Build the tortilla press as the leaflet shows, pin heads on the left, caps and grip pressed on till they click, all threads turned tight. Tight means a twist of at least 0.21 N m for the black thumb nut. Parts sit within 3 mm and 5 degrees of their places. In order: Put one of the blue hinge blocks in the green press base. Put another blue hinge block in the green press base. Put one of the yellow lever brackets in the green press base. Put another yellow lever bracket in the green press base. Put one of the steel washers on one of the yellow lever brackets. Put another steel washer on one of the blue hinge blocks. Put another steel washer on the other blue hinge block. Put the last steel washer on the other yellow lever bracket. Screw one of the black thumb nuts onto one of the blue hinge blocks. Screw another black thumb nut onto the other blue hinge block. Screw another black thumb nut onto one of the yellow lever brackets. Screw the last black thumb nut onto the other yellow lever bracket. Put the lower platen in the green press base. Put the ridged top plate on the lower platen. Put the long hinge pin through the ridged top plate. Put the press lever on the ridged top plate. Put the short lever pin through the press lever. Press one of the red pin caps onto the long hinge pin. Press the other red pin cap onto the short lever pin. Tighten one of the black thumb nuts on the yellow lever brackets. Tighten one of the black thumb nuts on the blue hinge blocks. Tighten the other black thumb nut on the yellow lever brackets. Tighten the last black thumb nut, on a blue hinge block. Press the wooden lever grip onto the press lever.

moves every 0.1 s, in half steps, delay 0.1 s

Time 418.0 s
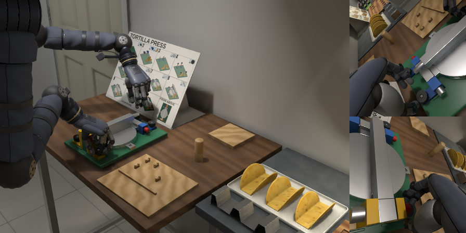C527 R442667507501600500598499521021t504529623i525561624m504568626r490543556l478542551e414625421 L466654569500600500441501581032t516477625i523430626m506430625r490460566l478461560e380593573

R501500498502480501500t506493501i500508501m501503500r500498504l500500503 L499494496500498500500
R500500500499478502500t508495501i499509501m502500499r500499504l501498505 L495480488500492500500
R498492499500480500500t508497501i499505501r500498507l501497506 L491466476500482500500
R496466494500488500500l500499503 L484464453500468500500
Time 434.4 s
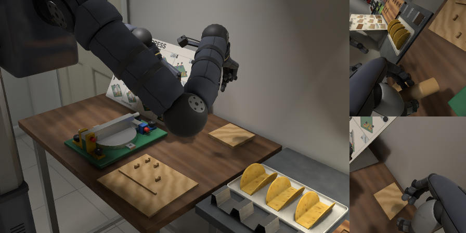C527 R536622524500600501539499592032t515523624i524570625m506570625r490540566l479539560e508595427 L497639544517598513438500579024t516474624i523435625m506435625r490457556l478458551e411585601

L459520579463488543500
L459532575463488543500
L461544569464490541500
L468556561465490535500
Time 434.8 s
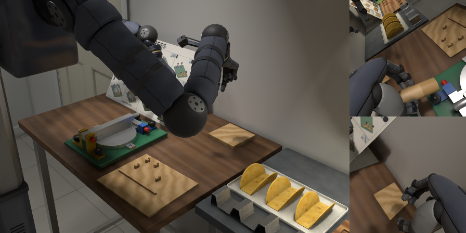C527 R536622524500600501539499592032t515523624i524570625m506570625r490540566l479539560e508595427 L487645560486598487432500573024t515474624i523435625m506435625r490457556l478458551e404583606

L474562546470492528500
L482560528484496516500
L492546512496498507500
L497524503
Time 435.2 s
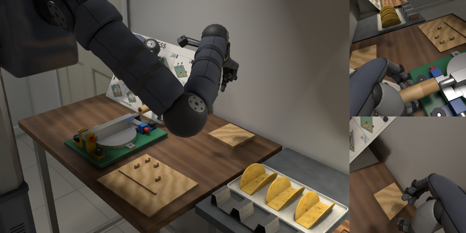C527 R536622524500600500539499592032t515523624i524570625m506570625r490540566l479539560e508595427 L481657568471591469429501570024t515474624i523436625m506435625r490457556l478458551e405590601

hold
Lt499484496
hold
L500500500
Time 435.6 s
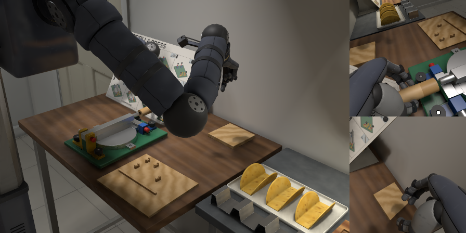C527 R536622524500600501539499592032t515523624i524570625m506570625r490540566l479539560e508595427 L481659568471591469428500570024t515474624i523436625m506435625r490457556l478458551e406591600

L497500495
L495498490501502498500
L492498491
L492500491
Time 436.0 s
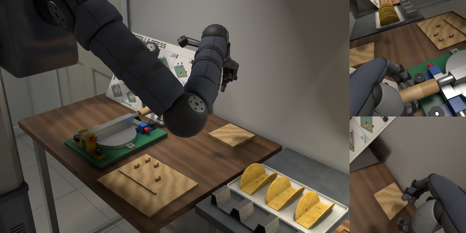C527 R536622524500600501539499592032t515523624i524570625m506570625r490540566l479539560e508595427 L480659567471591470429501570024t514474624i523436625m506435625r490457556l478458551e405591600

L492500491
L492498491
L490500491
L489500490
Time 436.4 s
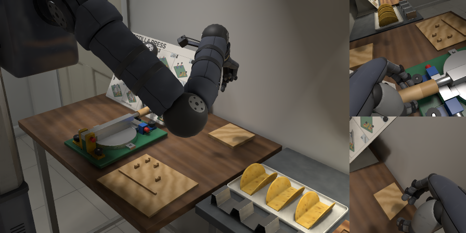C527 R537622524500600500539500592032t515523624i524570625m506570625r490540566l479539560e508595427 L479659565472591470429501570023t513474624i523436625m506435625r490457556l478458551e403591601

L490500491t504483496i500505499m500510496
L499498497500500500500
L499500497
hold
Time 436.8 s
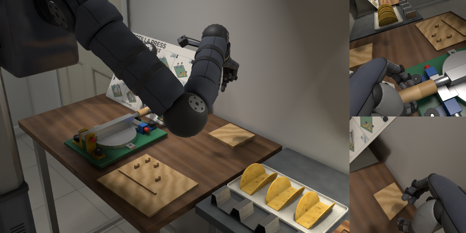C527 R537622524500600500539500592032t515523624i524570625m506570625r490540566l479539560e508595427 L479659565472591470429501570023t512474624i524436625m506435625r490457556l478458551e402591601

hold
Lt505483496
hold
hold
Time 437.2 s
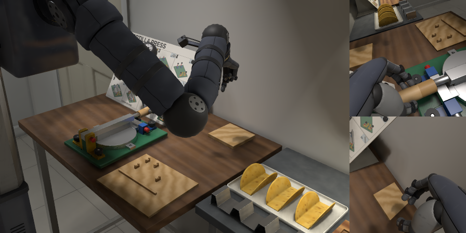C527 R537622524500600500539499592032t515523624i524570625m506570625r490540566l479539560e508595427 L479659565472591470429501570023t513474624i524436625m506435625r490457556l478458551e403591601

L498500499
L501500503
L503500503
L506500506
